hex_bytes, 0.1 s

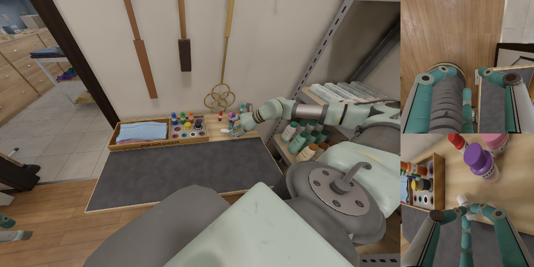R 166 496 507, -56 78 29, 69 63 -35, 12, tips 0 -9 145, 15 7 146, -15 6 146. L -458 400 42, -11 98 14, -58 -18 80, 48, tips 0 32 147, 27 -16 147, -28 -16 147. Base. Head -36 46. Camera 545, 0 72 69, 100 0 0

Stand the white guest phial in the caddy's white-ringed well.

7FD7FA7FD800800800FFF800800800800800800800800800800800800800800800A98800800800800800800800800800800800800800800
